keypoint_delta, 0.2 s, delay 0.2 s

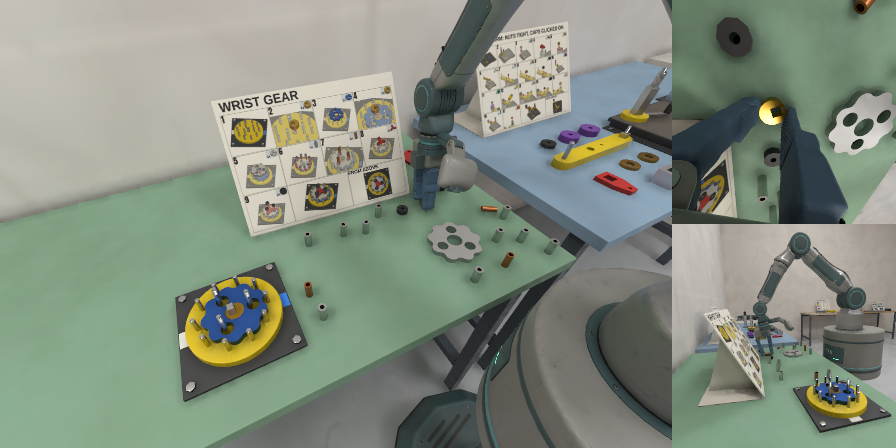R 209 482 574, 4 98 -19, 19 -19 -96, 30. Camera 499, -2 69 72, 100 4 0

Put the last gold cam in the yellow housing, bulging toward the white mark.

R500500501501500493498502504
